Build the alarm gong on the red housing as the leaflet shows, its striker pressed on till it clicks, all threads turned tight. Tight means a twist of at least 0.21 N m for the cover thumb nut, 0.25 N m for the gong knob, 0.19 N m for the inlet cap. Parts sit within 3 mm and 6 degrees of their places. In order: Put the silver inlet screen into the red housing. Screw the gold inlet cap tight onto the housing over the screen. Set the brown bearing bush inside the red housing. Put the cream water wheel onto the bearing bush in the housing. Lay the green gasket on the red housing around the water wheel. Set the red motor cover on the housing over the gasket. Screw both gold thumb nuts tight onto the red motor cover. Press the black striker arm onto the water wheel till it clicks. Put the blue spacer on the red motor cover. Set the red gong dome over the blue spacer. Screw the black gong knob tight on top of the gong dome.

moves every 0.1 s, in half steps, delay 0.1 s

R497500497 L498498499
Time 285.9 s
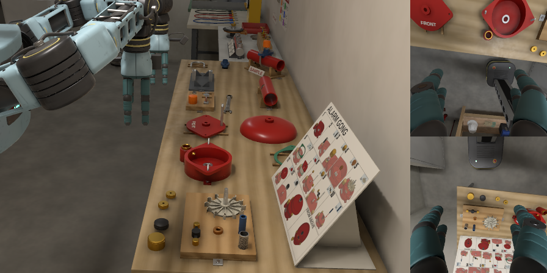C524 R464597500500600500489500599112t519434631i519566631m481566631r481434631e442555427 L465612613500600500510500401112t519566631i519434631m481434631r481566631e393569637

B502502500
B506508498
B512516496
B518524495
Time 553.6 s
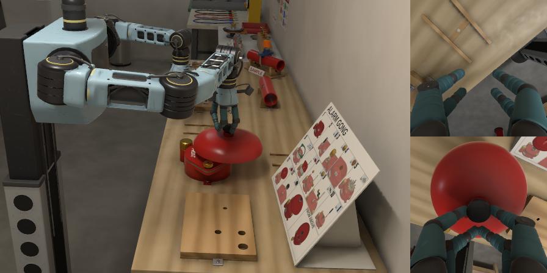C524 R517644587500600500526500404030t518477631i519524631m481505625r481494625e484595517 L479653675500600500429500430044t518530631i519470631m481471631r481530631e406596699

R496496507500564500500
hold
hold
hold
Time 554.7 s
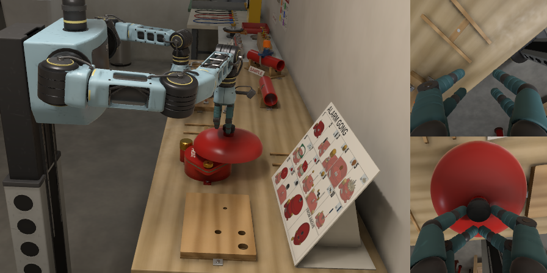C524 R517644589500600500488500401036t518474631i519527631m481507626r481491626e484595520 L479653675500600500429500430044t518530631i519470631m481471631r481530631e406596699

Rt500497500i500503500m500517504r500483504
Rm500512502r500489502
R498498494500476500500m500507501r500493501
R500498485500430500500i500499500r500496501
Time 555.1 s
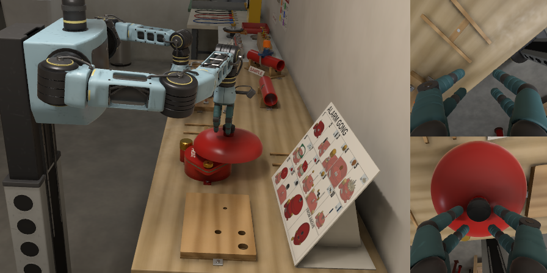C524 R517644589500600500488500401047t518468631i519532631m481526630r481474630e484595520 L479653675500600500429500430044t518530631i519470631m481471631r481530631e406596699

R502498479500386500500m500503501
R505500475502358499500
R510500476502348499500r500499500e501492483
R513500479500346500500e501488489 Le500502500
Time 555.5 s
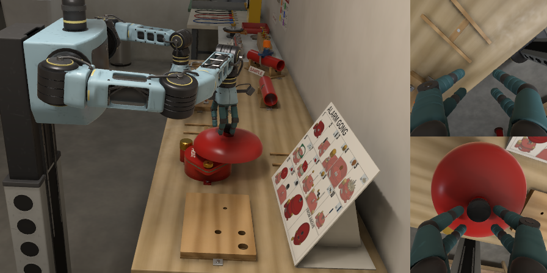C524 R517644587500600500537500407046t518469631i519531631m481530631r481470631e484595518 L479653675500600500429500430044t518530631i519470631m481471631r481530631e406596699

R516498483500344500500e500488494
R519498488500344500500e501490502
R522498491500344500500e500490508
R522498497500344500500e501488516
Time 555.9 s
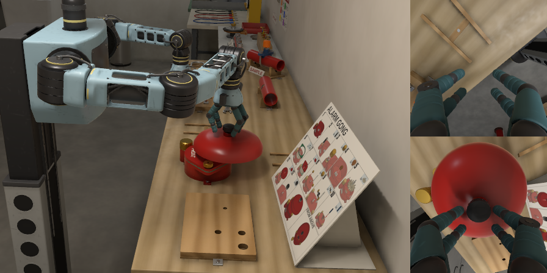C524 R520644584500600500594500467046t518469631i519531631m481531631r481470631e484593516 L479653675500600500429500430044t518530631i519470631m481471631r481530631e406597699

R521498502500346500500 Le502494501
R519498509500344500500
R516498512500344500500
R513500517502344499500
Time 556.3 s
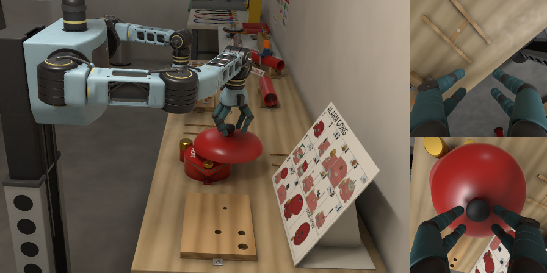C524 R524644584500600500587500550046t518469631i519531631m481531631r481470631e484591518 L479653675500600500429500430044t518530631i519470631m481471631r481530631e406597699

R508498519502344499500
R504498522502344499500
R498498521499344498500e497490530
R494498521499344498500
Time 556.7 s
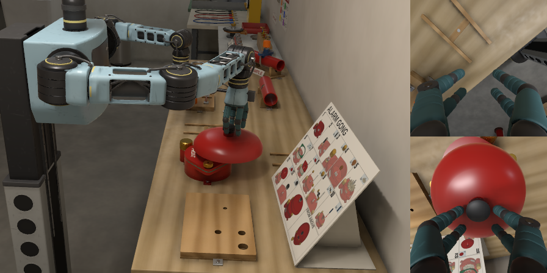C524 R526644587500600500518500598046t518469631i519531631m481531631r481470631e484591523 L479653675500600500429500430044t518530631i519470631m481471631r481530631e406596699

R489498520499344498500
R485498519500346500500
R479500515500346500500
R476500511500344500500e500494506
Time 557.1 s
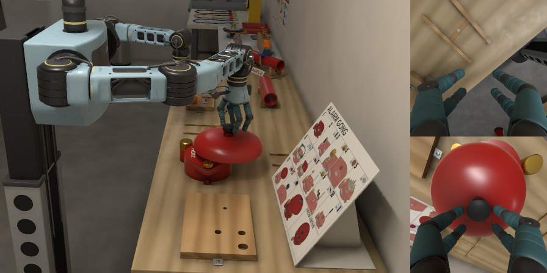C524 R525644591500600500437500578046t518469631i519531631m481531631r481470631e484590526 L479653675499600500429499430044t518530631i519470631m481471631r481530631e406597699

R475498506500344500500
R475498499500344500500
R476498497500370500500
R484498496500416500500
